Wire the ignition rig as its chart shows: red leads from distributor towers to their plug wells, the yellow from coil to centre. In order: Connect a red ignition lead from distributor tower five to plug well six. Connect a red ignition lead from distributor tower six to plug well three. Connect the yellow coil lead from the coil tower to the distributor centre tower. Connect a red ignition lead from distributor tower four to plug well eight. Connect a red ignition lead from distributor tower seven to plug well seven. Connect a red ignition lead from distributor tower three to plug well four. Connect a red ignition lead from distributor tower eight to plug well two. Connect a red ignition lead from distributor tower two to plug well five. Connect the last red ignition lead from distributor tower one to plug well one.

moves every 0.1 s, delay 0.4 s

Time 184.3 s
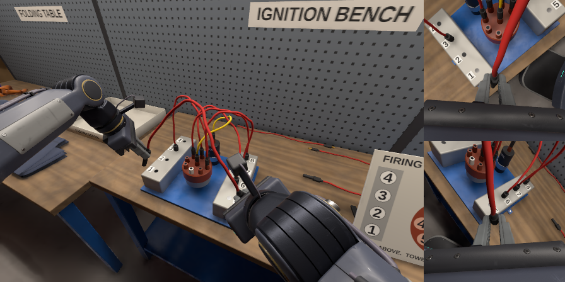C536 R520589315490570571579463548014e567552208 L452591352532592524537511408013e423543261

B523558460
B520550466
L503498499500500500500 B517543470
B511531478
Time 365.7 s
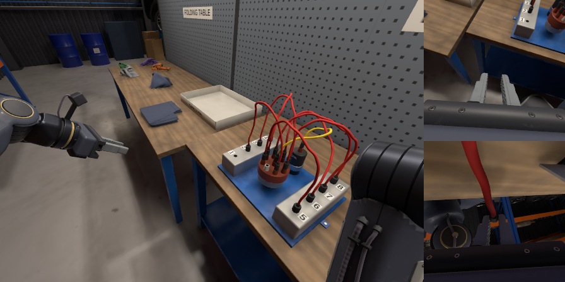C537 R604632263461556427584489447014e568549293 L437585352549570551573499432023e419545244

R499502498
hold
hold
R500500499500500500520
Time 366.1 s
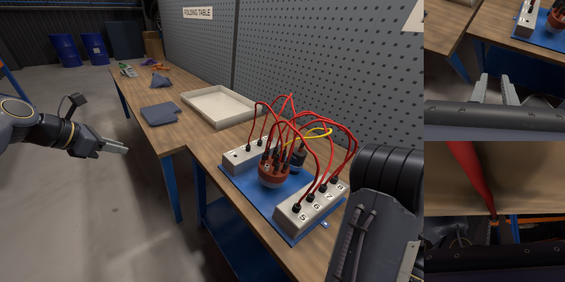C537 R600645260455553429584500446014e575555299 L437585352549570551573499432023e419545244

hold
hold
R500499499
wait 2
R500496499
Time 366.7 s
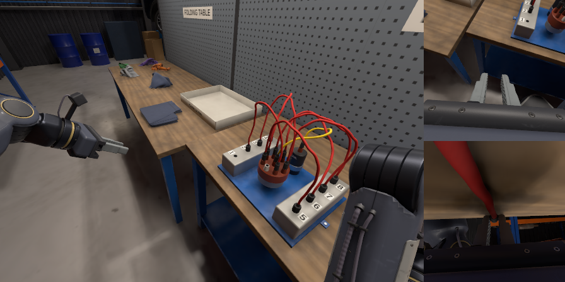C537 R600645260455554429584500446014e575555300 L437585352549570551573499432023e419545244

R500490499
R500482500501500501500 L500500500501500500500
R500475500502500502500 L501500503502501501500
R501473503506499503500 L504501508505503503500
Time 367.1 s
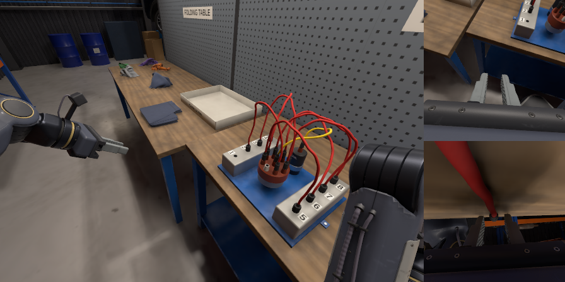C537 R600645260455554429584500446034e574555299 L437585352549570551573499432023e419545244

R501478507510498506500 L507502516508504506500
R502483513513498508500e501488473 L510501522511506508500
R503489518514498508500e503493481 L512498526512507509500
R503493523514497507512 L512494528512507511526
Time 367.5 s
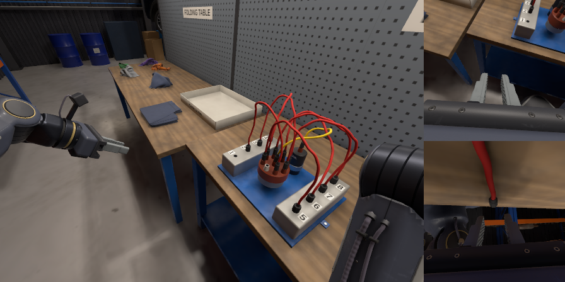C537 R600637260454555430584502446034e573551293 L437585353549570552572501431023e419545244

R503496525514497506500 L512489529512507512500
R502499525513497505500 L512484528512507513500
R500500524512497505500 L511480527511507513500
R498500521511497504500 L510475525510507514500
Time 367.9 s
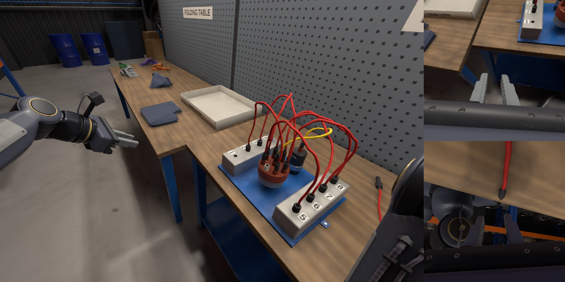C537 R601630268450563441585523453034e573545280 L442585364545567559563523426023e423543252

R496500519511497503500 L510470525510507515500
R493500514511496502500 L510466524509507514500
R489500510510496502500 L509463523508507515500
R487499506509496501500 L508461522508506516500
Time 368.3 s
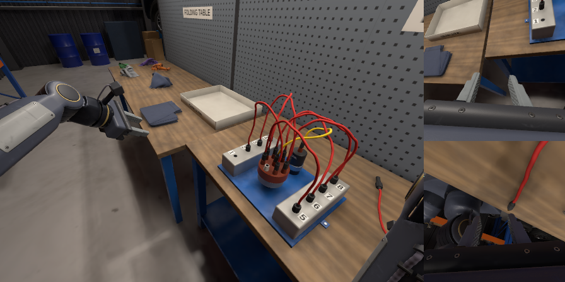C537 R601630277448568449585535461046e575545279 L446578375539566564550543425049e428541258

R486498503508497500500e504494465 L509460521507506516500
R483497501507497499500 L508462521507506516500
R481497500506496499500 L507466520506506516500
R481497499506496499500 L506470519506506516500
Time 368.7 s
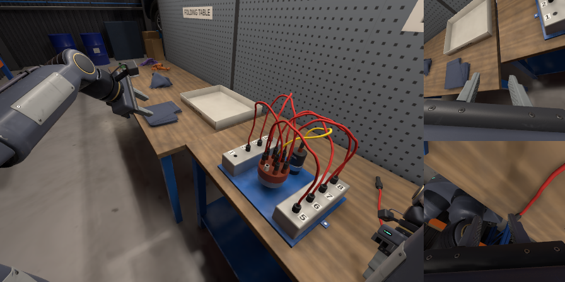C537 R598630283448574456586543471046e575543273 L450564385532566568531561427049e434541267

R480497498506496499500 L507474518506506516500
R482497498505497499500 L505481516505505514500
R486497498503498499500 L502489512503504510500
R491498499502499499500 L501494507502502506500
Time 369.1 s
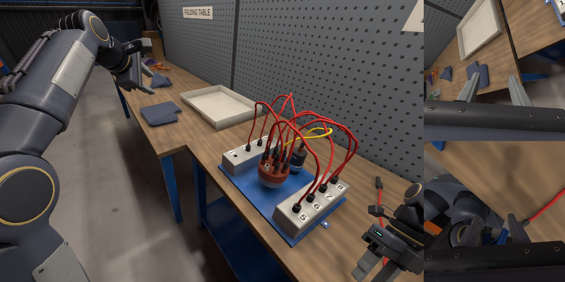C537 R591630284452578461588544480046e582542253 L454549394522566572508572431049e443542279

hold
L500497499
R499499499
hold
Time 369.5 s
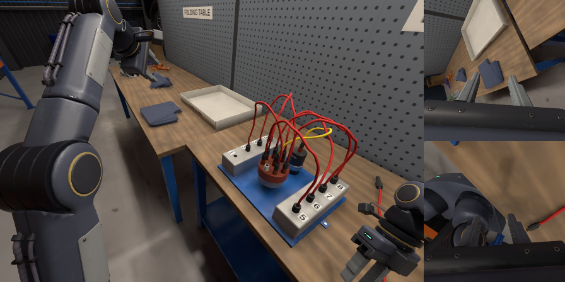C537 R584629284455582464589544487046e593549235 L456543401516566574490575435049e449547292

hold
hold
hold
R499500499 L498499498
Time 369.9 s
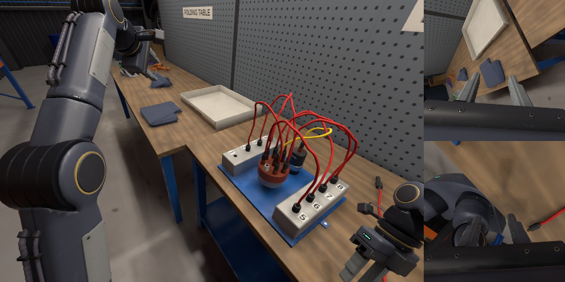C537 R584629284455582465589543487046e594550234 L456542401515565574490576435049e449548293

hold
L498499498
R499499499
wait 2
B499500493
B498499480
B497498464
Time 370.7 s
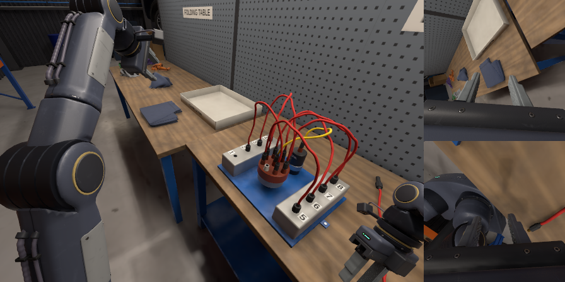C537 R584629284455582465589544487046e594550234 L455542401515565574490576435049e449548293

B496497450
B495496438
B494496430
B494496427
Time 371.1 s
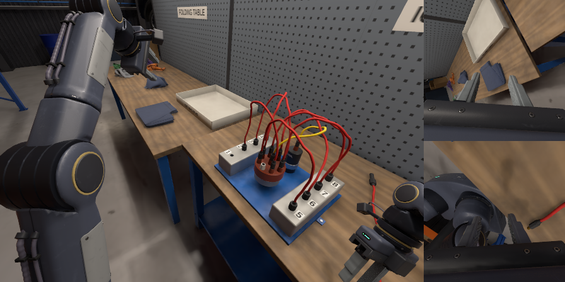C537 R584629284455582465589543487046e594550236 L455542401515565574490576435049e448548292

B493496424
B493496425
B494496431
B495496439
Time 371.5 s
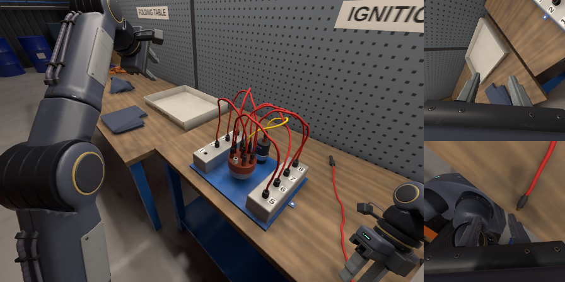C537 R584629284455582465589544487046e593550237 L455542401515565574490576435049e447548291

B496497449
B497498465
B498499479
B500499490
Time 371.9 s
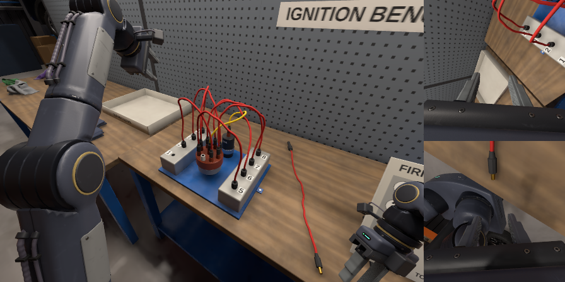C537 R584629284455582465589544487046e593550237 L455542401515565574490576435049e447548292

B501499488
B503497475
B504495459
B505493446
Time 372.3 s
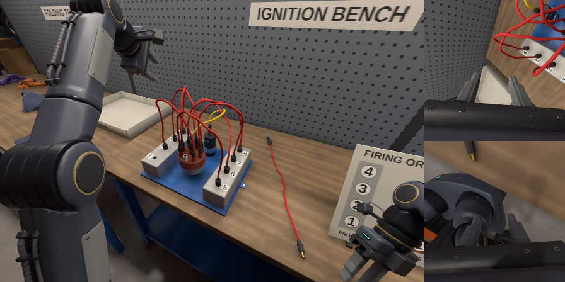C537 R584629284455582465589544487046e593550235 L455542401515565574490576435049e449548293

B505492436
B506491429
B506490424
B506490423
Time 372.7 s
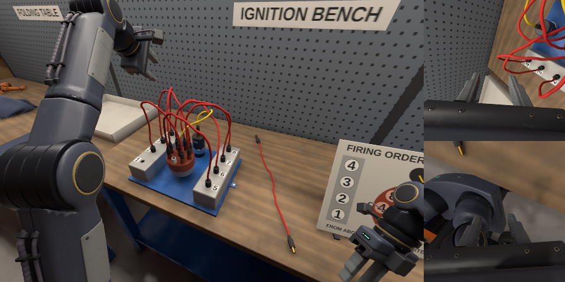C537 R584629284455582465589543487046e593550236 L455542401515565574490576435049e448548291

B506491427
B506491431
B505492441
B504494453
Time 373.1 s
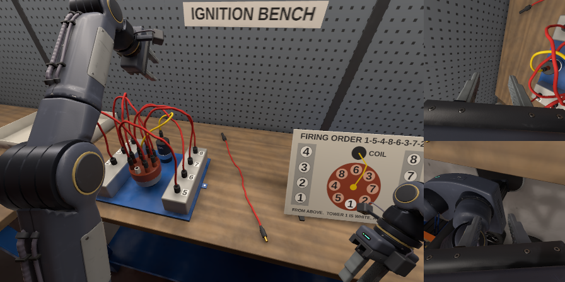C537 R584629284455582465589544487046e593550236 L455542401515565574490576435049e447548291

B503496467
B502498481
hold
hold
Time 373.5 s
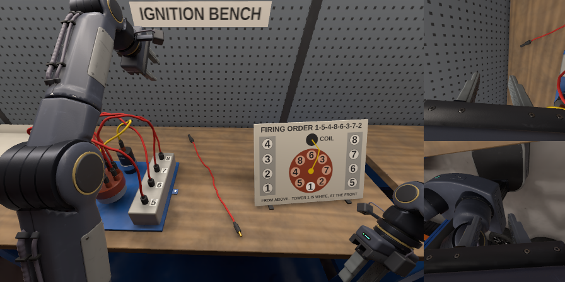C537 R583629284455582465589544487046e593550235 L455542401515565574490576435049e448548291

hold
hold
hold
R492499502503499499500 L500507503500499503500
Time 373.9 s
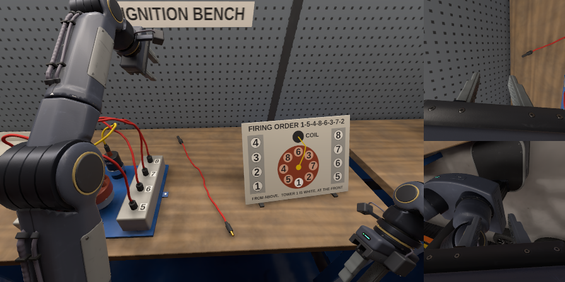C537 R584629284455582465589544487046e594550234 L455542401515565574490576435049e449548293

R483498505506498497500 L501517509499499506495
R471497508508496494500 L503528516498499511500
R463495510509495492500 L503535522498499515500
R459495512508494491500 L506539523497501517500
R459495513506493490500 L507538522496503518500
